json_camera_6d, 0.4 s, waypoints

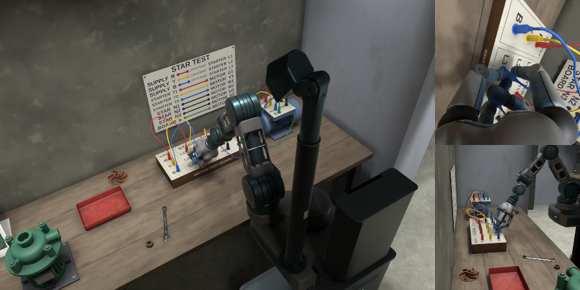R -88 55 1668, -39 38 84, -5 -92 39, 0, tips 0 -14 154, 23 0 160, 0 -24 98, 0 0 147. Base. Camera 2006, -7 -74 -67
{"arm": {"position": [-0.088, 0.055, 1.668], "rotation": [-0.918, -0.107, -0.383, -0.055, -0.920, 0.388], "gripper": 0.000, "thumb": [0.000, -0.014, 0.154], "index": [0.023, 0.000, 0.160], "middle": [0.000, -0.024, 0.098], "ring": [0.000, 0.000, 0.147]}, "base": [0.000, 0.000, 0.000]}

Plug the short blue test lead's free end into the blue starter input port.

{"arm": {"position": [-0.088, 0.060, 1.668], "rotation": [-0.943, -0.242, -0.228, 0.145, -0.916, 0.373], "gripper": 0.000, "thumb": [0.000, -0.008, 0.151], "index": [0.007, 0.000, 0.153], "middle": [0.000, -0.024, 0.098], "ring": [0.006, 0.000, 0.142]}, "base": [0.000, 0.000, 0.001]}
